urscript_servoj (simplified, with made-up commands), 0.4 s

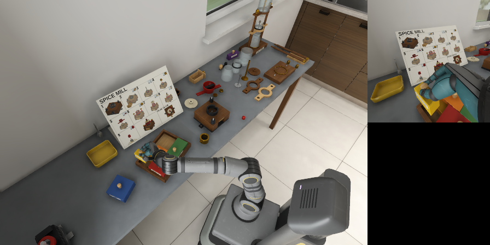R joints 2 10 27 83 123 -53 -50, 600 103 988, 72 29 -63, 38 -93 1, 5, tips 13 27 105, 13 53 106, 6 37 55. Torso joints 293. Base. Camera 183 461 1856, 29 -54 -79, -89 -46 -1
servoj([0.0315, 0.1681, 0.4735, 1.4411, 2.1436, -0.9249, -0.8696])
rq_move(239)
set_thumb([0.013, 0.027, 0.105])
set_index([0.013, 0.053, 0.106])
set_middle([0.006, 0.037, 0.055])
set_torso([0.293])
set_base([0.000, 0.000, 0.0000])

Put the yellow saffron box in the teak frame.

servoj([0.0368, 0.1569, 0.4672, 1.4984, 2.1229, -0.8748, -0.8275])
rq_move(255)
set_thumb([0.013, 0.035, 0.103])
set_index([0.014, 0.045, 0.104])
set_base([0.000, 0.000, 0.0001])
